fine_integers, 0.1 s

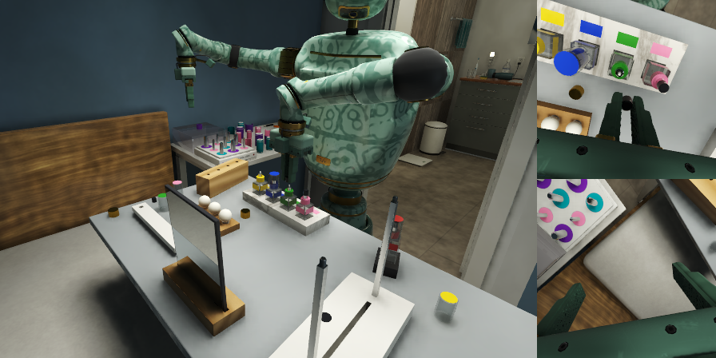R 377 -465 1056, -1 0 -100, 42 91 0, 110. L 387 73 938, 1 0 -100, -6 100 0, 13. Base. Camera 946 617 1275, -61 -68 -41, -75 66 2
37682,-46510,105556,-6749,-30575,-21,11000,38743,7294,93795,-987,31285,9,1270,0,0,0

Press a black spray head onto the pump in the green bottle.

37680,-46522,105554,-6749,-30579,-28,11000,37108,5989,93755,-5613,30863,-55,0,2,-1,3
